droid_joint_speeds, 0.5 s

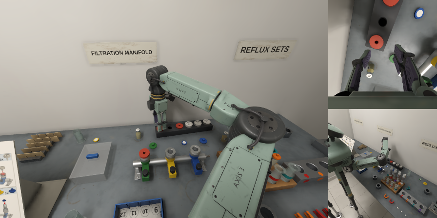R joints 53 107 -80 96 -72 98 111, 731 -21 943, -1 0 -100, -91 -42 1, 56. Torso joints 605. Base. Camera 245 -7 1354, 83 -7 -55, -8 -100 0

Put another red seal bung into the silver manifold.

[-0.05, -0.02, -0.05, -0.12, -0.04, -0.01, -0.08, 0.53, 0.000, 0.000, 0.000, 0.000]
